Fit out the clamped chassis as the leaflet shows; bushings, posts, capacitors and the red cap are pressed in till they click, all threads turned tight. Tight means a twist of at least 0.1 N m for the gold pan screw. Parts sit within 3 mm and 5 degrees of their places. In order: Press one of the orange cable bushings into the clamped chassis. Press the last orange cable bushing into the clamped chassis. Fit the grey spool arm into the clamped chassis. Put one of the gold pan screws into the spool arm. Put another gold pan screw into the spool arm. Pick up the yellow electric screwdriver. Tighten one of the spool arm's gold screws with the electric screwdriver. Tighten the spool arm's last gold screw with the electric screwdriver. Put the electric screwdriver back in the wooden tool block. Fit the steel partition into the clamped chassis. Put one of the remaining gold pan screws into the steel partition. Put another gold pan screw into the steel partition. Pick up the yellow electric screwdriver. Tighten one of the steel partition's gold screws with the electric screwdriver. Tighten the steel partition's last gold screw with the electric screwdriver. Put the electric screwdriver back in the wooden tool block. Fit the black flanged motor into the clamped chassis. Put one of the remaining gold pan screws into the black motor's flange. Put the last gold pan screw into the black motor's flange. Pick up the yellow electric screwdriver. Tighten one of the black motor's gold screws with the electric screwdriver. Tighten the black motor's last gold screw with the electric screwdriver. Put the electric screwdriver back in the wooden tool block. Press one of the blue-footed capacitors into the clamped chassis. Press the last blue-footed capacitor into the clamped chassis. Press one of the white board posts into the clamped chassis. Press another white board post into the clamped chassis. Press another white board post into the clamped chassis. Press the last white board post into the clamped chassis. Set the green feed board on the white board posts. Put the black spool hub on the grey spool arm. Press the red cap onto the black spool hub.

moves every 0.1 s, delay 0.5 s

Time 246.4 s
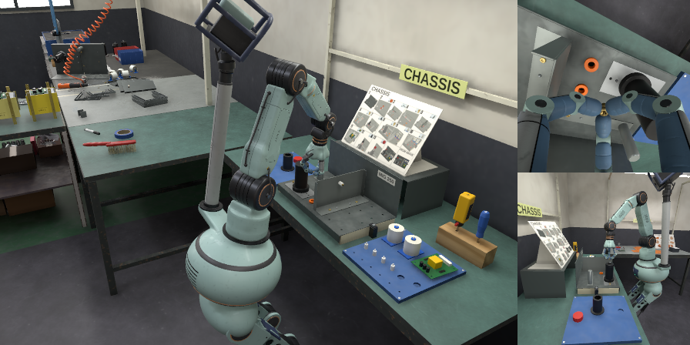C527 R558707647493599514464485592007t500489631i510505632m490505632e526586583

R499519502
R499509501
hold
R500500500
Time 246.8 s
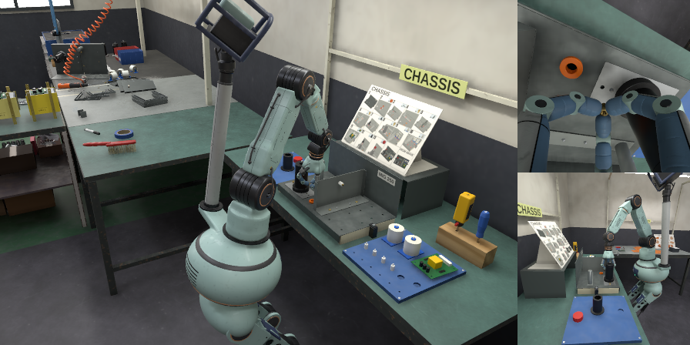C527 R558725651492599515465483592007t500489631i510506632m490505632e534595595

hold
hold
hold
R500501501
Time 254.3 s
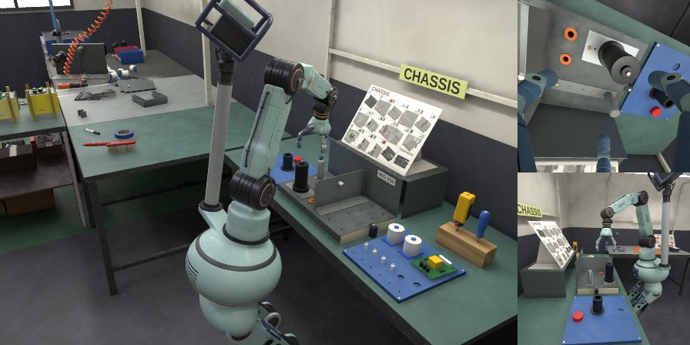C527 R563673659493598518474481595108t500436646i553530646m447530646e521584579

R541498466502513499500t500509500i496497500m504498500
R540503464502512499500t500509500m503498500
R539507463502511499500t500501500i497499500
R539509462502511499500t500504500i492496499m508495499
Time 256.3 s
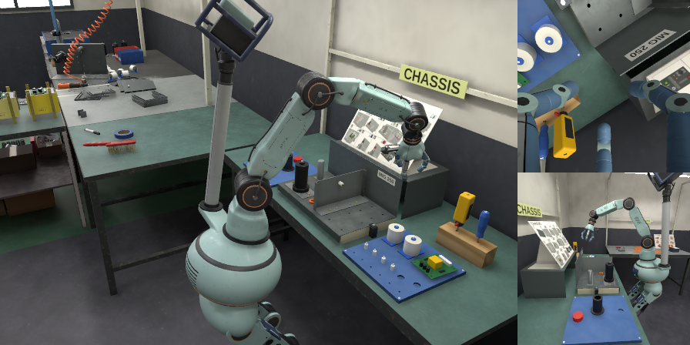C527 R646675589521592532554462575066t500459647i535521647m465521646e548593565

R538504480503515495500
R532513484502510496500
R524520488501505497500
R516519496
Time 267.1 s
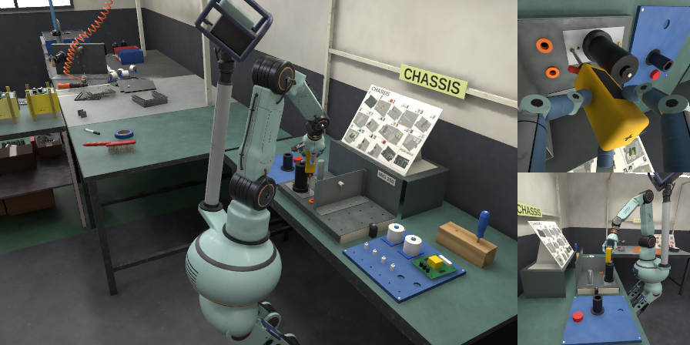C527 R558687651502587550504450587040t500477644i527517646m476516645e513580566

hold
hold
R500505500
hold
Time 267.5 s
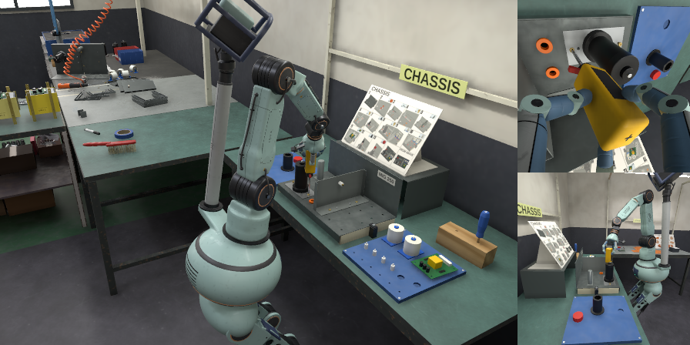C527 R558687651502587550504450587040t500477644i527517646m476516645e513580566

R500501500
R500498500
Rt501529484i448475454m549477455
Rt501530483i448475452
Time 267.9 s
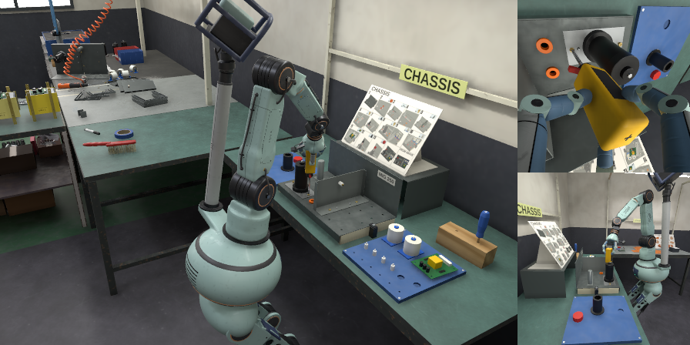C527 R558687651502587550504450587040t500477644i527517646m476516645e513580566

hold
Rt501530484i448475454
hold
R500503500
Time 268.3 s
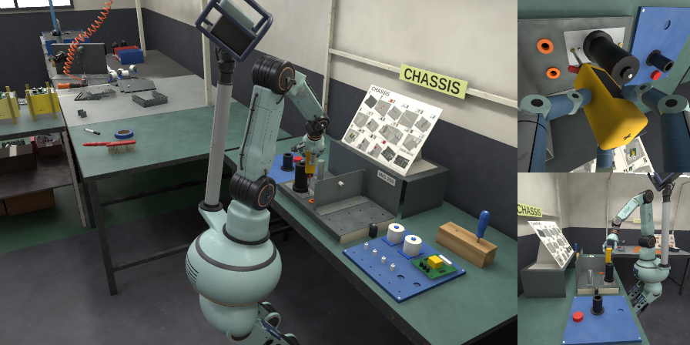C527 R558687651502587549504451587040t500476645i526516646m476515645e513580566

R500507500
R499507500
Rt501528484i449475456m549478456
R499505501
R500504501
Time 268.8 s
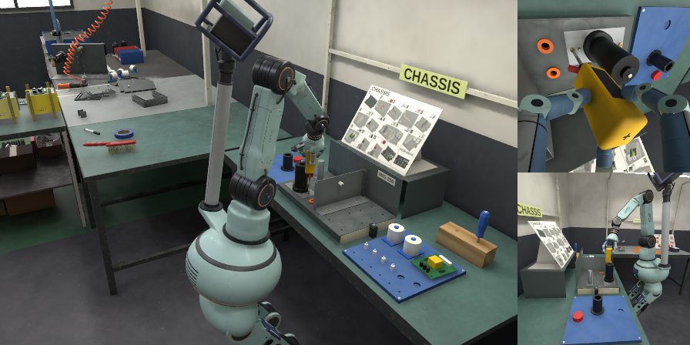C527 R558687651502587549504451587040t500476645i526516646m476515645e513580566

hold
hold
hold
hold
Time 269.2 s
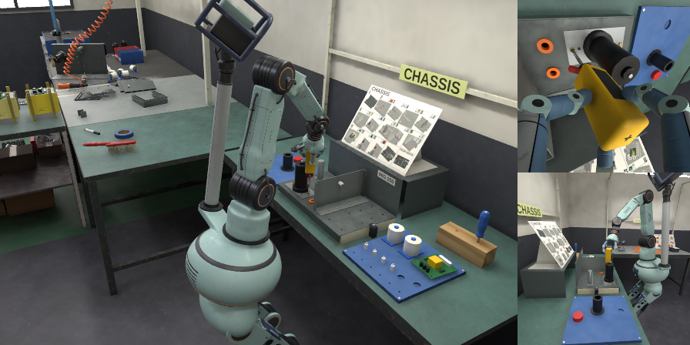C527 R558687651503587549504451587040t500477644i526517646m476516645e513580566

hold
hold
Rt501527485i449475457
R499503500
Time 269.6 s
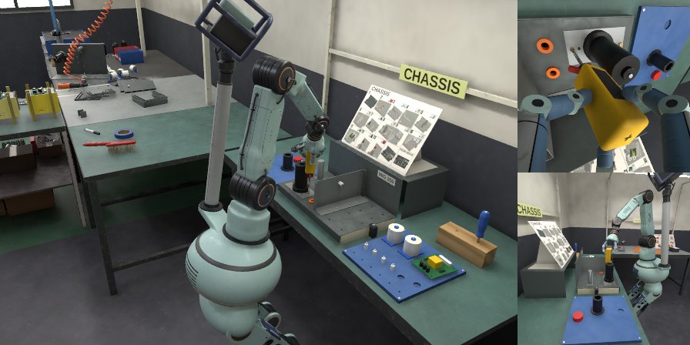C527 R558687651502587549504451587040t500477644i526517646m476516645e513580566

hold
Rt501527485i449476455m549478454
hold
R500502500t501527486i449476457
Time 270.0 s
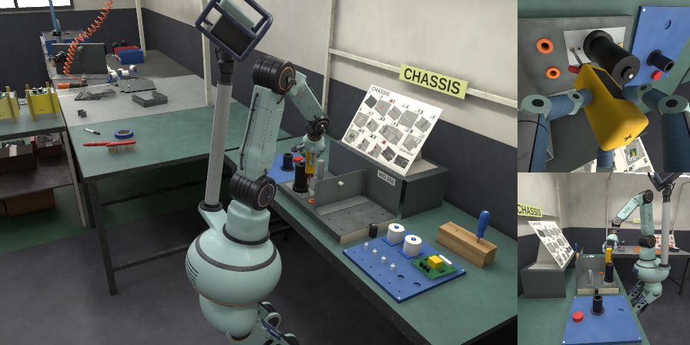C527 R558687651502587549504451587040t500477644i526517646m476516646e513580566

R500500500
R500498500
hold
hold
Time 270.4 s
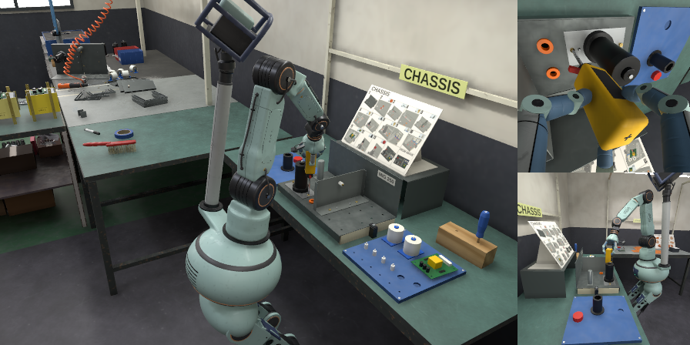C527 R558688651502587549504451587040t500477644i527517646m476516645e513580566

R500501500501501500500
R500504500t501528485i448478456m548477454
hold
hold
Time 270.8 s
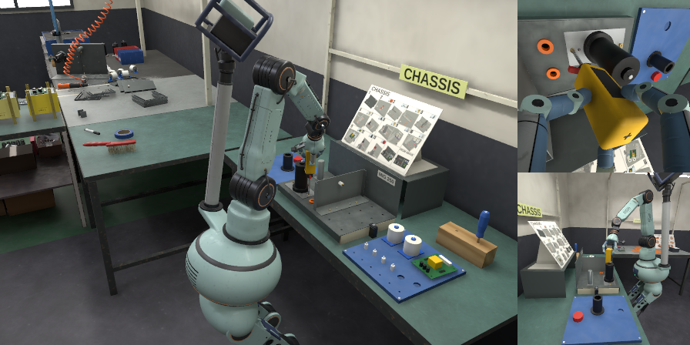C527 R557687651502587549504451587040t500476645i527515646m477516645e513580566

Rt501527486i447478457m548476454
hold
hold
Rt501527486i447479457
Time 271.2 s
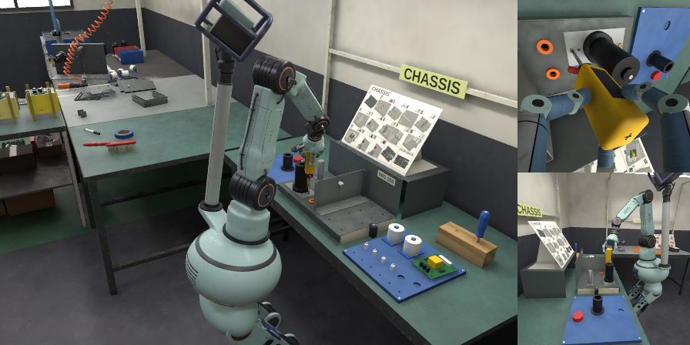C527 R557688651502587549504451587040t500476645i527516646m477516645e513580566

R500501500t501527486
R500498500t501526486i446480456
Rt501526486m546473453
Rt501526486
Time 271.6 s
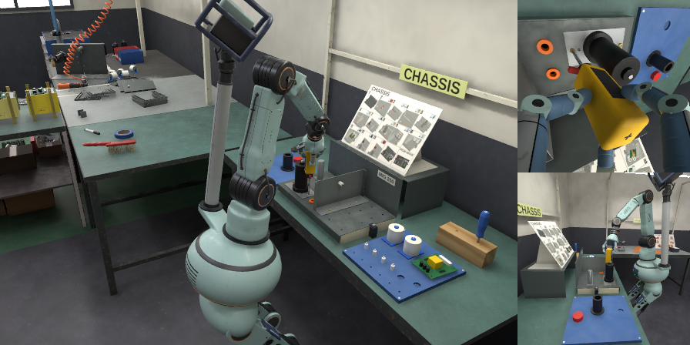C527 R557688651502587549504451587040t500476645i528515646m477517645e513580566

Rt502526486i445482456
Rt502526486
R500498500501501499500t502526486
R501498500501495499500t502526486i444483456m546473453
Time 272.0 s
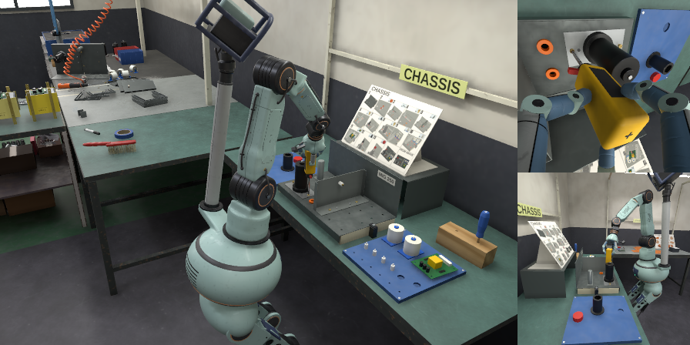C527 R557687651501587549503451587040t500476645i529514646m479518645e513580566

R502497500501490500500t502526486
R502493500501493500500t502526486
R500487500t502527486i445480453
R497478499t500537475i452472458m545474459
R493470499
R479471498501503500500
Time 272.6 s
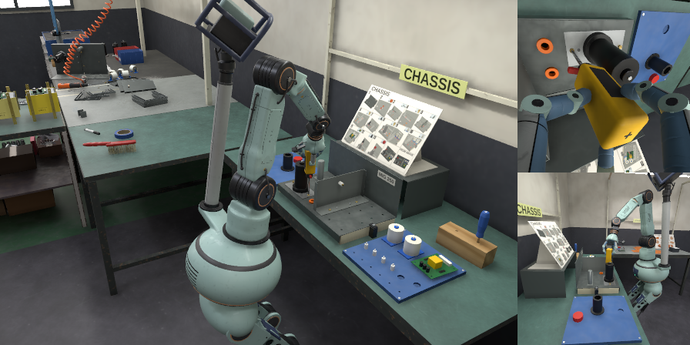C527 R558687651497587549495451587040t500476645i527516646m477515645e515580567

R468482505500505501500
R464487516500505502500
R465489526500505502500
R476491535500506501500
